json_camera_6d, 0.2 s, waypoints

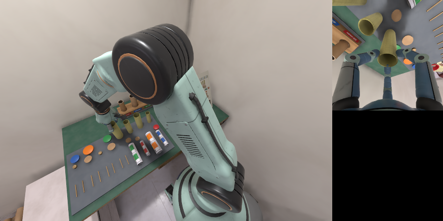R -311 79 629, -16 55 82, -60 61 -52, 41, tips 0 -29 146, 25 15 146, -23 13 145. Base. Camera 700, 0 -63 -77
{"arm": {"position": [-0.311, 0.079, 0.629], "rotation": [0.787, 0.574, -0.227, -0.596, 0.611, -0.521], "gripper": 0.041, "thumb": [0.000, -0.029, 0.146], "index": [0.025, 0.015, 0.146], "middle": [-0.023, 0.013, 0.145]}, "base": [0.000, 0.000, 0.000]}

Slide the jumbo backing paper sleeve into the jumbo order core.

{"arm": {"position": [-0.311, 0.046, 0.603], "rotation": [0.792, 0.568, -0.222, -0.589, 0.617, -0.522], "gripper": 0.027, "thumb": [0.000, -0.016, 0.141], "index": [0.008, 0.005, 0.139], "middle": [-0.007, 0.004, 0.138]}, "base": [0.000, 0.000, 0.001]}
